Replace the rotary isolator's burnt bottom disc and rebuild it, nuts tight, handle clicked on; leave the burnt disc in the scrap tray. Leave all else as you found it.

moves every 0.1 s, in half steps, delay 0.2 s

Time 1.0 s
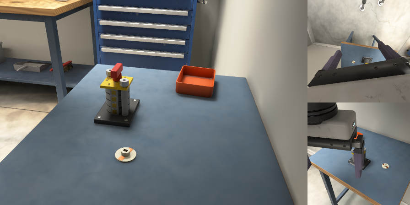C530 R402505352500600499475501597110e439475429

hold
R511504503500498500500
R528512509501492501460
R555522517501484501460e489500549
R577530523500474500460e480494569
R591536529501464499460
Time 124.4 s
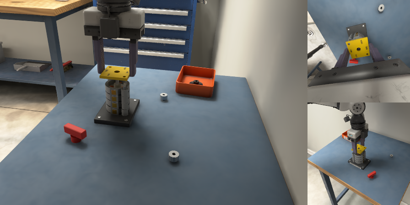C530 R481557377500600500599500485058e434481452

R500510500
R500512500
R500512500
R500512500
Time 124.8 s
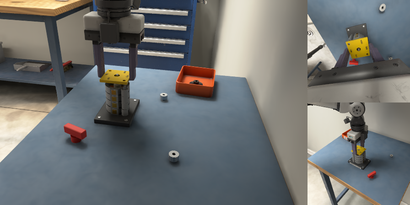C530 R481560377500600500599500485058e434483452

R500512500
R500512500
hold
hold
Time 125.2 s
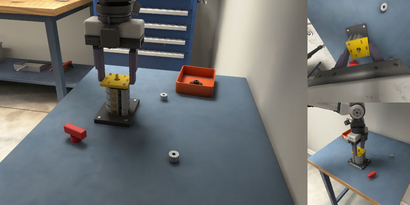C530 R481562377500600500599500485058e435484452

R500502500500500500514
hold
hold
hold
hold
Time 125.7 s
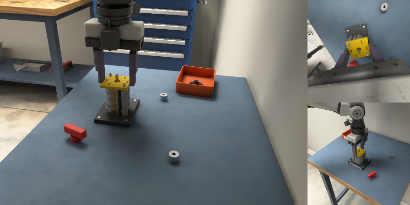C530 R481562377500600500599500485059e435484452

hold
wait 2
R501480501
R506460503500500500462
R518452510500496500500
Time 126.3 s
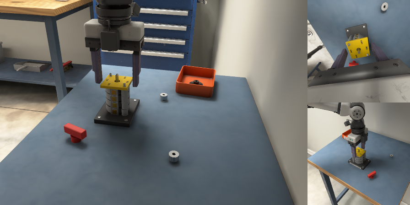C530 R481563377500600500599500485072e435484452

R535464522500494500500
R560488539500490500500
R580512551500488500500
R588536557500486500500
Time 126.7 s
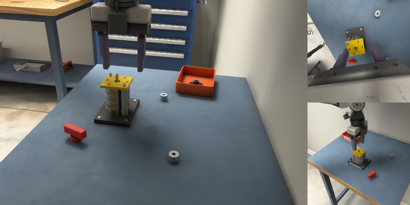C530 R486554380500600499599500487057e433481452

R585552554501484499500
R571566545501486499500
R555570534501490499500
R531560520500494500500
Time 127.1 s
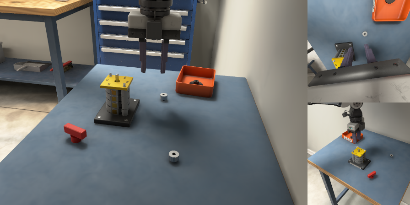C530 R503562391500600500600500498034e436487451

R513544507499496499500
R503524500
hold
hold
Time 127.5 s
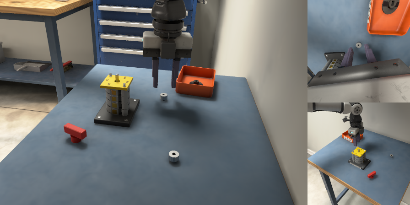C530 R508573395500600499600500502034e439495449

hold
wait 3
R500516500
R500532500
R499540501
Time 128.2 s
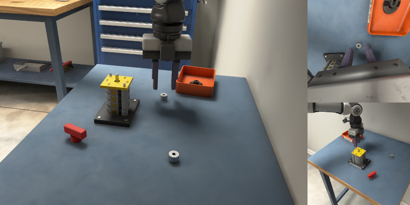C530 R508574395500600499600500502034e439496449

R500532500
R500520500
R500508500
hold
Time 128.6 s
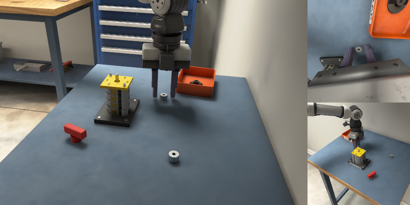C530 R508580395500600499600500502034e439499449

R500498500501500499466
hold
R500500500
hold
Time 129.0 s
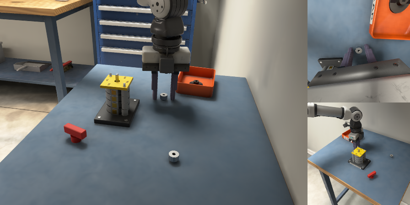C530 R508581395501600500600499502034e439499449

hold
hold
hold
hold
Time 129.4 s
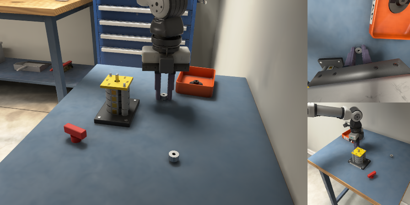C530 R508581395501600500600499502018e439499449

R500480500
R496458496500498500500
R485430484500494500500
R471418470500490503500
R454418452500488503500
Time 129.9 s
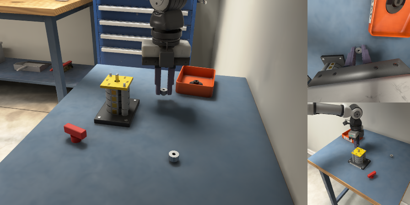C530 R508576394501600500600499503018e439497449

R442430437500486500500
R433442428500486500500
R431452428500488500500
R439470437499490501500
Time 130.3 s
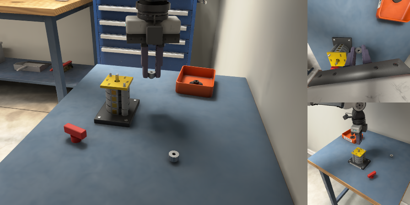C530 R497559382501600500599499513018e437484448

R450486448499492501500e502488484
R469506468e504504490
R485516484e506510494
R496516496
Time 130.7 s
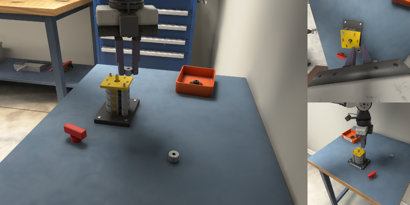C530 R487555372500600500598500518018e436480445

hold
hold
hold
hold
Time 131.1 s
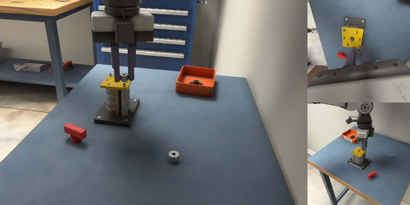C530 R486557371500600500598500518018e437481445

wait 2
R500506500
R500510500
R500514500
R500512500
R500508500
hold
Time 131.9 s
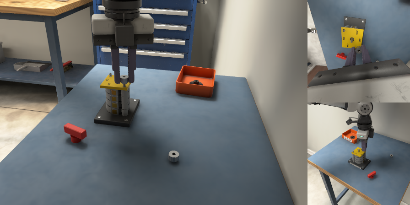C530 R486559371500600500598500518018e437483445

hold
R500502500500544500500
R500502500500590500500
R501502499500616500500
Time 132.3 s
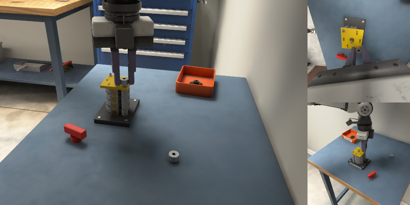C530 R486559371500600500599500517018e437483445

R501502499500618500500
R500502500500620500500
R500502500500620500500
R499502499500618500500
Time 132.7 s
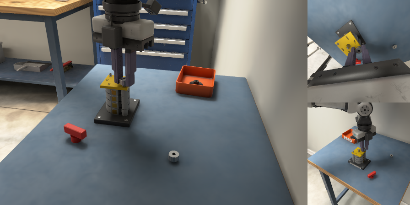C530 R486560371500600500582500443018e438486446

R499502499500618500500
R499502499500618500500
R500502500500620500500
R500502500500620500500
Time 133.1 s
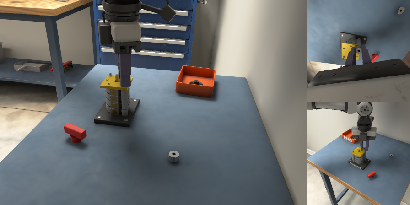C530 R486560371500600499514499401018e439490447

R500502500500618500500
R500502500500618500500
R500502500501618499500
R500502500501618499500
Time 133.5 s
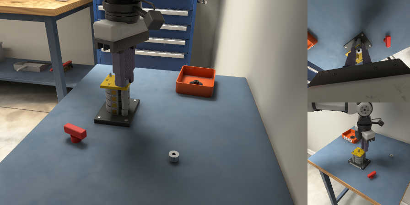C530 R486560371500600499437499422018e439493448

R500502500500618500500
R500502500500618500500
R500502500500618500500
R500502500500618500500
